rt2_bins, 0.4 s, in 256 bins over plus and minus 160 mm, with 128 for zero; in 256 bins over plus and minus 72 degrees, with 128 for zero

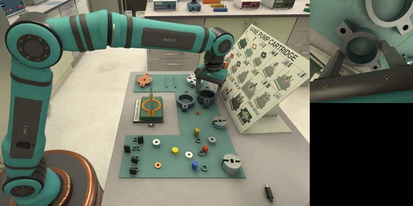R 822 227 34, 0 0 -100, -81 59 0, 77. Camera 609 -406 496, -1 78 -63, 100 0 -1

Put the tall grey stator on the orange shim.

0 127 127 144 128 128 128 99
